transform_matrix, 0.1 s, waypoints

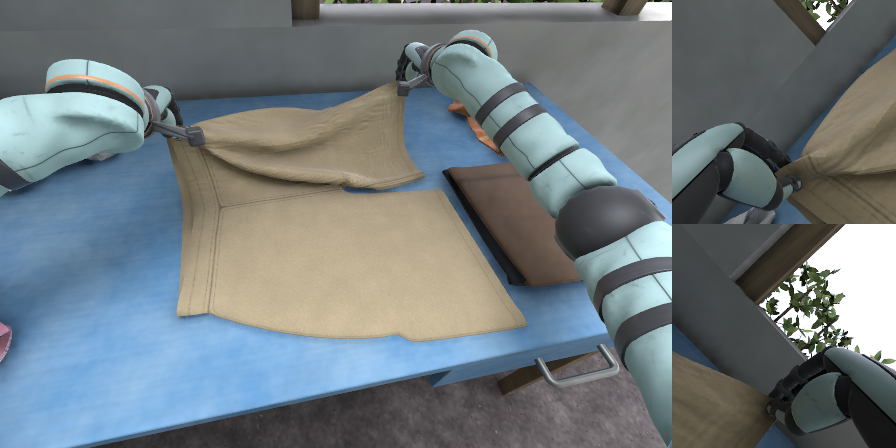R 831 -293 918, 49 0 -87, 87 1 49, 0, tips 15 37 102, 18 49 106, 5 46 104. L 697 132 916, 34 0 -94, -94 0 -34, 0, tips 16 -37 102, 18 -52 106, 1 -49 104. Base. Head -11 34. Camera 226 -18 1232, 62 -16 -77, -19 -98 6
right matrix: -0.007 0.874 0.485 0.831 1.000 0.006 0.004 -0.293 0.000 0.485 -0.874 0.918; gripper: 0.000; thumb: 0.015 0.037 0.102; index: 0.018 0.049 0.106; middle: 0.005 0.046 0.104
left matrix: -0.001 -0.940 0.340 0.697 -1.000 0.001 0.000 0.132 0.000 -0.340 -0.940 0.916; gripper: 0.000; thumb: 0.016 -0.037 0.102; index: 0.018 -0.052 0.106; middle: 0.001 -0.049 0.104
base: 0.000 0.000 0.000
head: -0.200 0.601

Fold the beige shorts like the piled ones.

right matrix: -0.006 0.866 0.501 0.844 1.000 0.007 -0.001 -0.296 -0.004 0.501 -0.866 0.907; thumb: 0.019 0.069 0.080; index: 0.016 0.020 0.089; middle: 0.004 0.035 0.098
left matrix: -0.001 -0.945 0.327 0.697 -1.000 0.002 0.002 0.132 -0.003 -0.327 -0.945 0.916; thumb: 0.019 -0.070 0.080; index: 0.016 -0.021 0.089; middle: 0.004 -0.036 0.098
head: -0.198 0.602
